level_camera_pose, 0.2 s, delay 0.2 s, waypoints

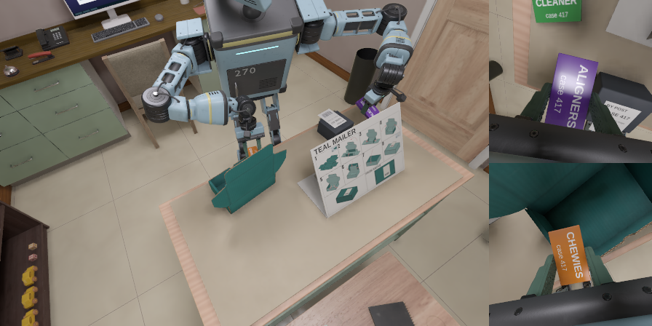R -40 790 652, 8 95 -30, -98 1 -22, 44. L 486 768 852, 0 97 25, -83 14 -54, 57. Base. Camera 917, -8 79 60, 100 10 0
R490697413508595470402501478044 L621692463500597525417514446057 B500500500

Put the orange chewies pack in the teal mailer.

R480697404511595471407500464042 L609691459500597524418514444054
